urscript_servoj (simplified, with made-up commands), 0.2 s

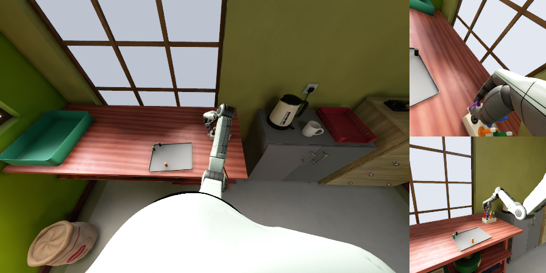R joints 30 30 88 24 -89 -34, 680 -236 959, 0 2 -100, 98 17 1, 1, tips 20 42 148, 22 71 150, 8 54 76, -13 51 67. Torso joints 676. Camera 102 -23 1650, 59 -19 -79, -30 -95 0
servoj([0.5286, 0.5315, 1.5308, 0.4177, -1.5471, -0.5956])
rq_move(253)
set_thumb([0.020, 0.042, 0.148])
set_index([0.022, 0.071, 0.150])
set_middle([0.008, 0.054, 0.076])
set_ring([-0.013, 0.051, 0.067])
set_torso([0.676])

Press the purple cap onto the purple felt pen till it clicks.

servoj([0.6057, 0.6079, 1.4310, 0.4548, -1.5543, -0.6706])
rq_move(255)
set_thumb([0.023, 0.058, 0.143])
set_index([0.024, 0.056, 0.144])
